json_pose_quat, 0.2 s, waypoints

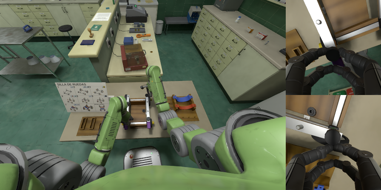R 555 -144 143, 0 -1 -100, 98 21 0, 0, tips 18 -5 141, 18 4 141, -18 5 141, -18 -4 141. L 345 80 146, -1 0 -100, -49 -87 0, 17, tips 19 15 145, 18 -18 146, -18 -5 139, -18 5 139. Base. Head -8 56. Camera 105 -11 821, 55 -8 -83, -14 -99 0
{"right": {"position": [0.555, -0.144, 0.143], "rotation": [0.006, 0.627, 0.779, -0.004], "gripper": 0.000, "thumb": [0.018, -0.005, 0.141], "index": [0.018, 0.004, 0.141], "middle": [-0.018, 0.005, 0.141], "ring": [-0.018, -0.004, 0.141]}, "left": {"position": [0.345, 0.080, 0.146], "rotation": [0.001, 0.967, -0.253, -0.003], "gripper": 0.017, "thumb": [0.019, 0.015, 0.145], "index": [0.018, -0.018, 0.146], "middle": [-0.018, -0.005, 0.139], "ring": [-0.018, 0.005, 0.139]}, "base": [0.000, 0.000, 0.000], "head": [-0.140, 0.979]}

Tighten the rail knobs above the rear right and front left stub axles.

{"right": {"position": [0.554, -0.136, 0.146], "rotation": [0.004, 0.625, 0.781, -0.002], "thumb": [0.018, -0.008, 0.138], "index": [0.018, 0.001, 0.137], "middle": [-0.018, 0.001, 0.136], "ring": [-0.018, -0.001, 0.135]}, "left": {"position": [0.343, 0.082, 0.146], "rotation": [0.001, 0.968, -0.251, -0.002], "gripper": 0.000, "thumb": [0.019, 0.012, 0.144], "index": [0.018, -0.011, 0.144], "middle": [-0.018, -0.007, 0.138], "ring": [-0.018, 0.007, 0.138]}, "head": [-0.138, 0.979]}
